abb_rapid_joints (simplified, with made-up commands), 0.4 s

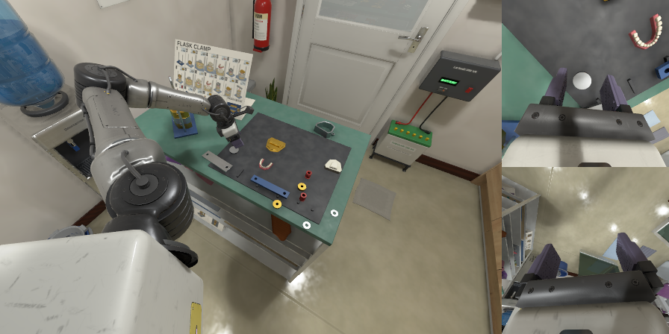R joints 99 62 -89 109 97 -98 47, 479 -335 299, 0 0 -100, 0 -100 0, 94. L joints 85 123 -114 106 -90 42 167, 185 680 78, 34 4 -94, 11 -99 0, 56. Torso joints 415. Base. Head 83 53. Camera 169 74 677, 7 60 -80, 99 -12 0
T_ROB_R: MoveAbsJ [99.2,62.5,-88.7,109.5,97.2,-97.5,47.5], v10, fine, tool0;
T_ROB_R: g_MoveTo 94.0;
T_ROB_L: MoveAbsJ [84.5,123.0,-114.1,106.1,-90.3,41.8,167.1], v10, fine, tool0;
T_ROB_L: g_MoveTo 56.4;
Set_torso [415.1];
Set_base [0.0,0.0,0.0];
Set_head [83.1,52.7];

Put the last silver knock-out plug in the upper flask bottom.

T_ROB_L: MoveAbsJ [84.8,122.4,-115.8,105.4,-90.4,40.3,167.0], v20, fine, tool0;
Set_base [-0.2,0.1,0.0];
Set_head [83.0,52.7];
